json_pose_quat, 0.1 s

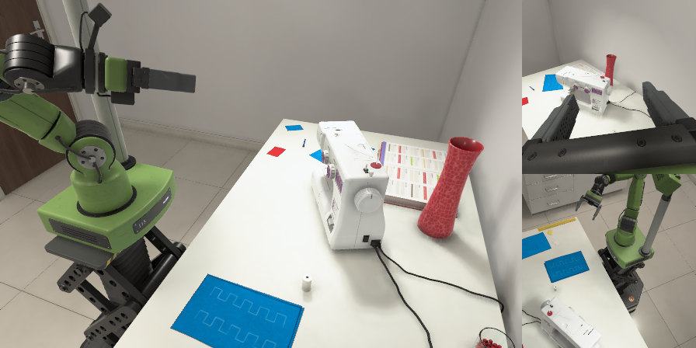R 318 -22 584, 73 64 -25, 69 -67 28, 94. Camera 656 -521 788, -29 77 -56, 94 35 0
{"arm": {"position": [0.318, -0.022, 0.584], "rotation": [0.130, -0.690, -0.384, -0.599], "gripper": 0.094}}

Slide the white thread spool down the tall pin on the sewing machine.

{"arm": {"position": [0.344, -0.004, 0.586], "rotation": [0.060, -0.704, -0.400, -0.584]}}
